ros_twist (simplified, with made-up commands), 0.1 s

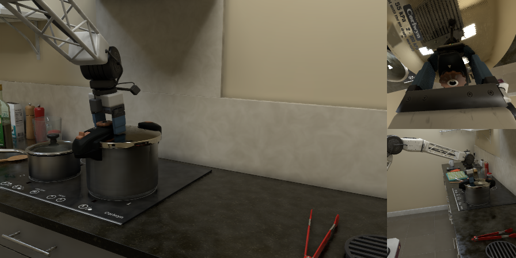R 878 304 210, 13 -2 -99, -17 -99 0, 78. Camera 89 -420 421, 86 48 -20, 49 -87 2

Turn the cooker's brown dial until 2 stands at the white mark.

twist: {linear: {x: -0.002, y: 0.001, z: 0.008}, angular: {x: -0.05, y: -0.18, z: 0.00}}
gripper: {position: 0.078}
